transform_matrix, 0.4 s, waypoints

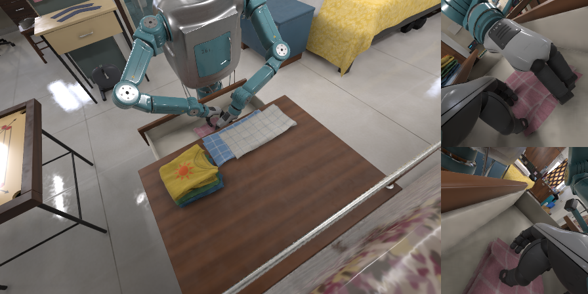R 331 -124 603, 0 3 -100, 0 100 3, 47, tips 15 12 123, 21 75 125, 4 75 125. L 422 -123 603, 0 0 -100, 0 100 0, 42, tips 16 -20 124, 21 -79 125, 4 -76 125. Base. Camera 1053 -409 1430, -55 21 -81, 51 85 -12
right matrix: -1.000 -0.002 -0.002 0.331 -0.002 0.999 0.032 -0.124 0.002 0.032 -0.999 0.603; gripper: 0.047; thumb: 0.015 0.012 0.123; index: 0.021 0.075 0.125; middle: 0.004 0.075 0.125
left matrix: -1.000 -0.002 0.001 0.422 -0.002 1.000 0.000 -0.123 -0.001 0.000 -1.000 0.603; gripper: 0.042; thumb: 0.016 -0.020 0.124; index: 0.021 -0.079 0.125; middle: 0.004 -0.076 0.125
base: 0.000 0.000 0.000

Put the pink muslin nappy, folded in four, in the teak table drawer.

right matrix: -1.000 -0.002 -0.003 0.331 -0.002 0.999 0.033 -0.119 0.003 0.033 -0.999 0.602; gripper: 0.053; thumb: 0.016 0.009 0.124; index: 0.021 0.076 0.125; middle: 0.004 0.077 0.125
left matrix: -1.000 -0.001 0.002 0.422 -0.001 1.000 0.001 -0.119 -0.002 0.001 -1.000 0.603; gripper: 0.051; thumb: 0.014 -0.017 0.124; index: 0.021 -0.082 0.125; middle: 0.004 -0.082 0.125
